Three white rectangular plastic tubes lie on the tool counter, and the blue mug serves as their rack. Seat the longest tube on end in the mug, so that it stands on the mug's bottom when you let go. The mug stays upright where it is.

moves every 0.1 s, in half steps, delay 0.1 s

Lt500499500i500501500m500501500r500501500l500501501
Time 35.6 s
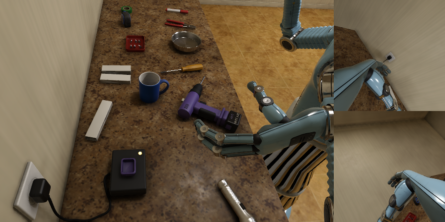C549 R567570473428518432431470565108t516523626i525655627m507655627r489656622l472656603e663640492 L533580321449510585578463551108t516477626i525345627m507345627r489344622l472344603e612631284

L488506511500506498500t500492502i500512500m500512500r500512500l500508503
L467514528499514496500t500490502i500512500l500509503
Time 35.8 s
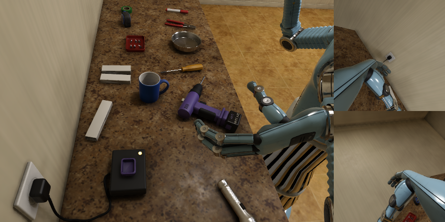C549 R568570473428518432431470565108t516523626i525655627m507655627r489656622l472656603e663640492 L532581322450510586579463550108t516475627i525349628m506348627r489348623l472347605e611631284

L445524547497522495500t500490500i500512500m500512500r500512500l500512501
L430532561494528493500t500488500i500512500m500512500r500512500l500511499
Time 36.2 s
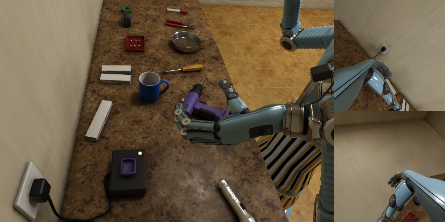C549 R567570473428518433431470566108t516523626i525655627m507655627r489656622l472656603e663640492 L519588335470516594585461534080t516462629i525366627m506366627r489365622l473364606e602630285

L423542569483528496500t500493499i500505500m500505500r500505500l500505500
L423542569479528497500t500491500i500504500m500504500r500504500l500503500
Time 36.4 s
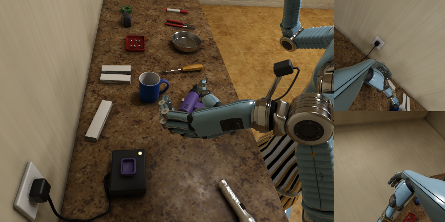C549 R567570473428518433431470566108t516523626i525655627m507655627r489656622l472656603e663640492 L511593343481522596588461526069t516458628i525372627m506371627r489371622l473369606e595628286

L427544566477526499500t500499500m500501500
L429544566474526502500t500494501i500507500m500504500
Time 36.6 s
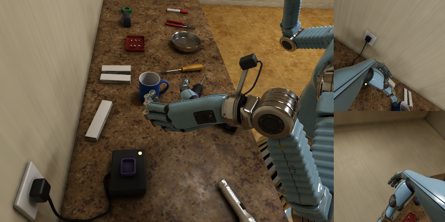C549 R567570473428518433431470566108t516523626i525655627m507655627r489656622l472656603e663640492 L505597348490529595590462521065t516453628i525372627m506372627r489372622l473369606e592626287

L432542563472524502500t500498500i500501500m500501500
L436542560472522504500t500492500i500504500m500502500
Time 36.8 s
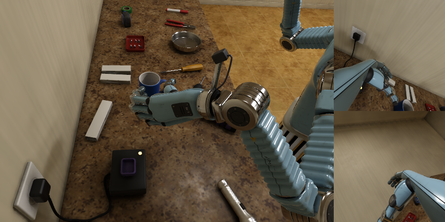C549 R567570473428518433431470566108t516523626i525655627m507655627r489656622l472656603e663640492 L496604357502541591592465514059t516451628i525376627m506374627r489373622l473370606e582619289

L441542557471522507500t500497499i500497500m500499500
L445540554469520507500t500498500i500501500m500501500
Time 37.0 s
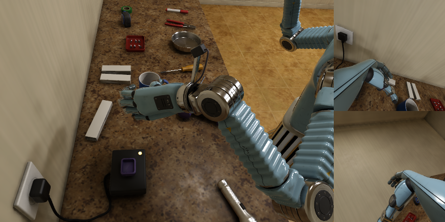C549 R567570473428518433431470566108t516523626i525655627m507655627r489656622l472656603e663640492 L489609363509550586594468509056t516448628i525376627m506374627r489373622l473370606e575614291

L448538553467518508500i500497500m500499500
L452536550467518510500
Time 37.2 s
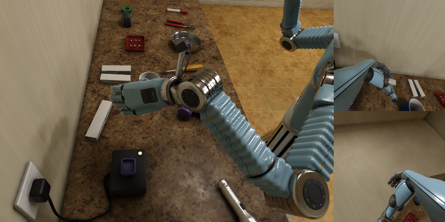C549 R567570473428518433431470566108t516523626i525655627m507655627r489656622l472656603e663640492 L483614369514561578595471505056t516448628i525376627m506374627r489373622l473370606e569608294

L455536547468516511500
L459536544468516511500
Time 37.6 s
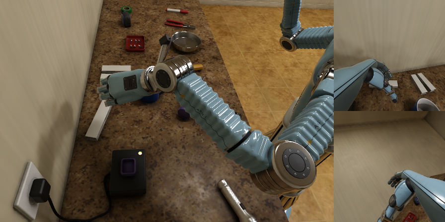C549 R567570473428518433431470566108t516523626i525655627m507655627r489656622l472656603e663640492 L475622377519577561597477499058t516448628i525374627m506373627r489373622l473370606e562600300

L467532534466512514500
L469532534466512514500
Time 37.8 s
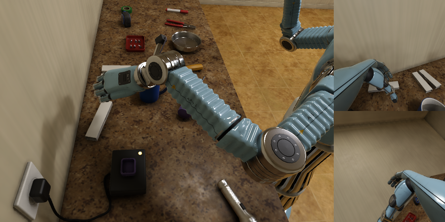C549 R567570473428518433431470566108t516523626i525655627m507655627r489656622l472656603e663640492 L470627381518587547598482495058t516448628i525374627m506373627r489373622l473370606e555596307

L473532535466512514500
L477532534466512514500
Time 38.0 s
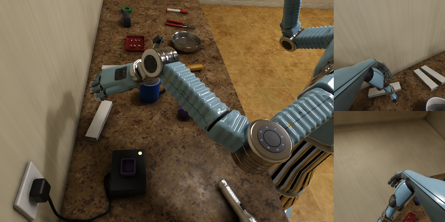C549 R567570473428518433431470566108t516523626i525655627m507655627r489656622l472656603e663640492 L467631384516593534599486493058t516448628i525374627m506373627r489373622l473370606e551598312

L479530532466512514500
L480528529466512514500
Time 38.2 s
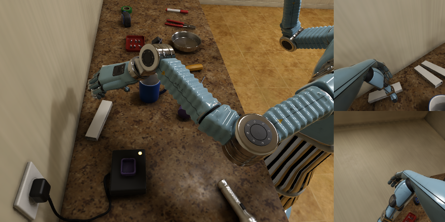C549 R567570473428518433431470566108t516523626i525655627m507655627r489656622l472656603e663640492 L464635387512597521599490489058t516448628i525374627m506373627r489373622l473370606e547601318

L483528526466510514500
L487530524467510516500
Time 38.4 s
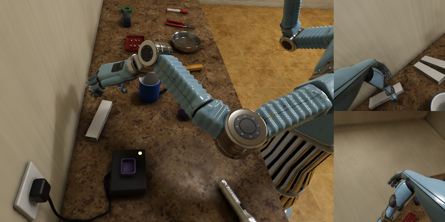C549 R567570473428518433431470566108t516523626i525655627m507655627r489656622l472656603e663640492 L462639389508599507599493487058t516448628i525374627m506373627r489373622l473370606e545603323

L488530521466510514500
L492528520466508514500
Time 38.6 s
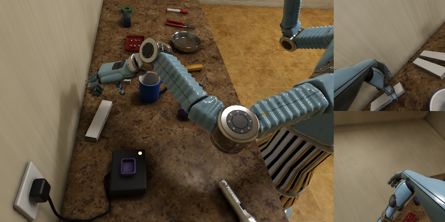C549 R567570473428518433431470566108t516523626i525655627m507655627r489656622l472656603e663640492 L461642391503600494599496483058t516448628i525374627m506373627r489373622l473370606e543604327

L493526516468506513500
L496520511474506510500
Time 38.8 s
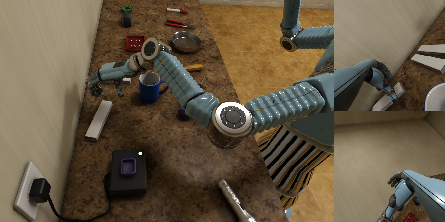C549 R567570473428518433431470566108t516523626i525655627m507655627r489656622l472656603e663640492 L460644392499599484598498482058t516448628i525374627m506373627r489373622l473370606e542605329

L499512506485504506500
hold
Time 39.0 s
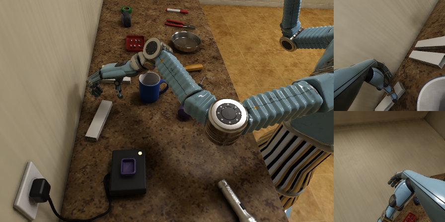C549 R567570473428518433431470566108t516523626i525655627m507655627r489656622l472656603e663640492 L459646393495597476598500480058t516448628i525374627m506373627r489373622l473370606e541607332

hold
L500500500500500500500
hold
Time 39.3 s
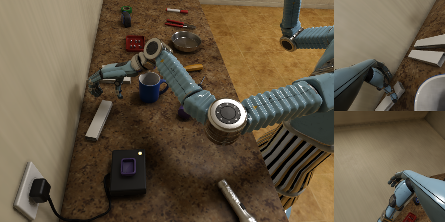C549 R567570473428518432431470566108t516523626i525655627m507655627r489656622l472656603e663640492 L459646393495597475598500480058t516448628i525374627m506373627r489373622l473370606e541607333

L498498498
L487494487
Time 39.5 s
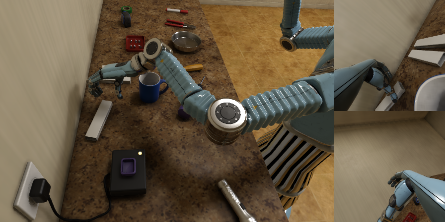C549 R567570473428518432431470566108t516523626i525655627m507655627r489656622l472656603e663640492 L459647393495597475598500480058t516448628i525374627m506373627r489373622l473370606e541607333

L477496479
L477516481
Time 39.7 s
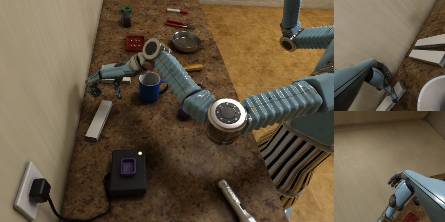C549 R567570473428518432431470566108t516523626i525655627m507655627r489656622l472656603e663640492 L457646391495597475598500480058t516448628i525374627m506373627r489373622l473370606e541607333

L485538487
L495552495
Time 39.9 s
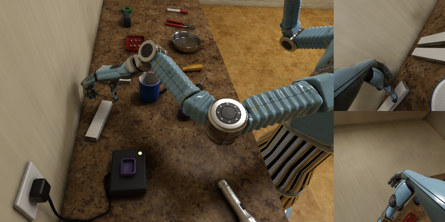C549 R567570473428518433431470566108t516523626i525655627m507655627r489656622l472656603e663640492 L454649389495597475598500480058t516448628i525374627m506373627r489373622l473370606e541608333

L500552498
L502540500
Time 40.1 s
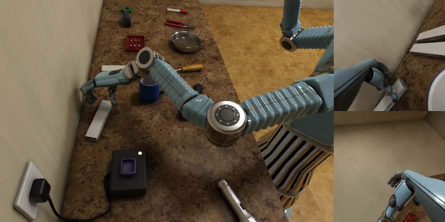C549 R567570473428518433431470566108t516523626i525655627m507655627r489656622l472656603e663640492 L454655389495597475598500480058t516448628i525374627m506373627r489373622l473370606e542611333

L500522500
hold
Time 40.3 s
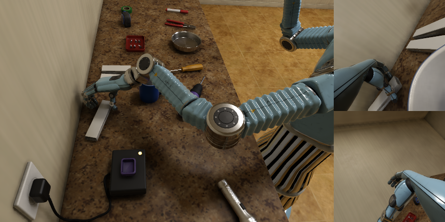C549 R567570473428518433431470566108t516523626i525655627m507655627r489656622l472656603e663640492 L454659389495597475598500480058t516448628i525374627m506373627r489373622l473370606e542612334

hold
L500502500
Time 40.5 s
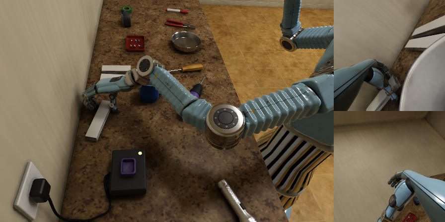C549 R567570473428518433431470566108t516523626i525655627m507655627r489656622l472656603e663640492 L454659389495597475598500480058t516448628i525374627m506373627r489373622l473370606e542612333

hold
Lt500494499i500507500m500507500r500507500l500507500
Lt500489499i500512500m500512500r500512500l500512500
Lt500489499i500512500m500512500r500512500l500512500
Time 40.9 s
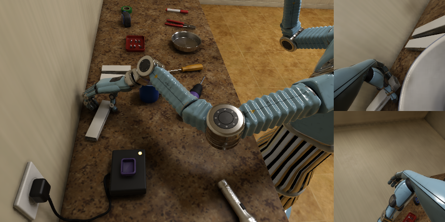C549 R567570473428518433431470566108t516523626i525655627m507655627r489656622l472656603e663640492 L454659389494597475598500480051t516445628i525377627m506377627r489377622l473374606e542613334

Lt500488500i500512501m500512500r500512500l500512500
Lt500497501i500500501m500499500r500505500l500504500
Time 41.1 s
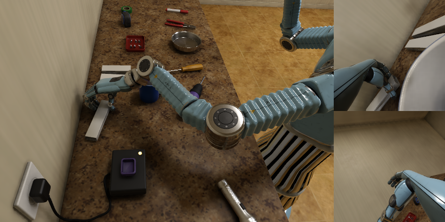C549 R567570473428518433431470566108t516523626i525655627m507655627r489656622l472656603e663640492 L454659389494597475598500480038t516439627i525384627m506385627r489385622l472383606e542613334

L502502500t500494499i500504499m500500499r500501500
Lt501488498i499508499m500503499r500502500
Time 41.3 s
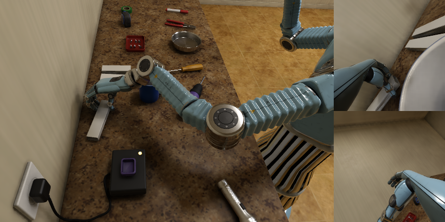C549 R567570473428518433431470566108t516523626i525655627m507655627r489656622l472656603e663640492 L454659389494597475598500480037t516438628i525384628m506385628r489388623l472386606e542613333

Lt501483497i499512498m500506499
Lt501485498
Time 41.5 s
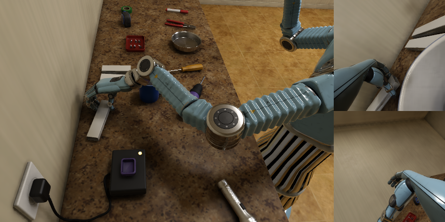C549 R567570473428518432431470566108t516523626i525655627m507655627r489656622l472656603e663640492 L454659389494597475598500480035t516436627i525384627m506385627r489387623l472385606e542613333

Lt501484497i499513498m500507498r500503499l500502500
hold
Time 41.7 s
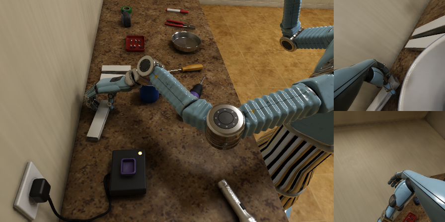C549 R567570473428518432431470566108t516523626i525655627m507655627r489656622l472656603e663640492 L454659389494597475598500480034t516435627i525384627m506385627r489387623l472385606e542613333

Li499514498
hold
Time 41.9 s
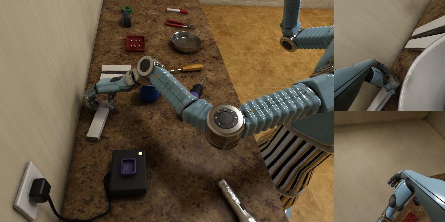C549 R567570473428518432431470566108t516523626i525655627m507655627r489656622l472656603e663640492 L454659389494597475598500479034t516435627i525384627m507385627r489387622l472387606e542612333

L500498500
L502476500504500499500
L502450498512500497500e500470482
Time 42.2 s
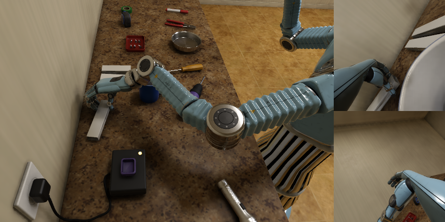C549 R567570473428518432431470566108t516523626i525655627m507655627r489656622l472656603e663640492 L454659389494597475598500479034t516435627i525384627m507385627r489387622l472387606e542612333

L506422499524500497500
L512404497534500496500
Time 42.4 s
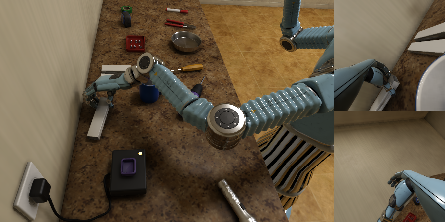C549 R567570473428518432431470566108t516523626i525655627m507655627r489656622l472656603e663640492 L454654389495598479598500479034t516434627i525384627m507384628r489388622l472387606e542609332

L516402500536500494500
L521408501536500494500
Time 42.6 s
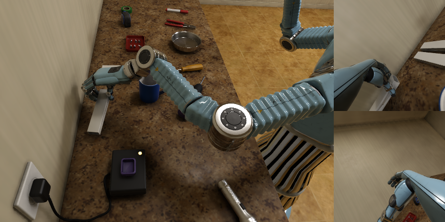C549 R567570473428518432431470565108t516523626i525655627m507655627r489656622l472656603e663640492 L455644389496600491598502480033t516434627i525384627m507384628r489388622l472387606e543605327

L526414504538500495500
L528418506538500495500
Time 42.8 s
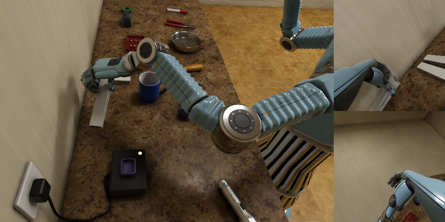C549 R567570473428518432431470565108t516523626i525655627m507655627r489656622l472656603e663640492 L458633390499600505598502480033t516434627i525384627m507384628r489388622l472387606e545601323

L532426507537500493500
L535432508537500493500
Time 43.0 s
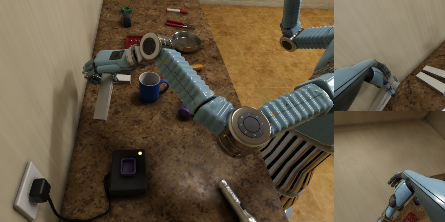C549 R567570473428518432431470565108t516523626i525655627m507655627r489656622l472656603e663640492 L462622392500597523598504480026t516430627i525388627m507387627r489389622l472387606e548597317

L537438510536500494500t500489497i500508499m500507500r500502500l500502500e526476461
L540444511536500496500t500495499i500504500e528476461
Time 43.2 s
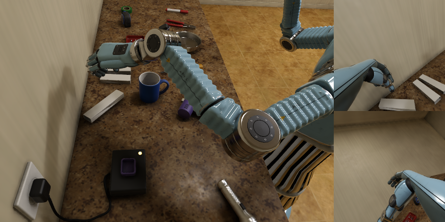C549 R567570473428518432431470565108t516523626i525655627m507655627r489656622l472656603e664639492 L466615393502593537598505481009t517420625i524398625m506392625r489389622l472387606e550594313

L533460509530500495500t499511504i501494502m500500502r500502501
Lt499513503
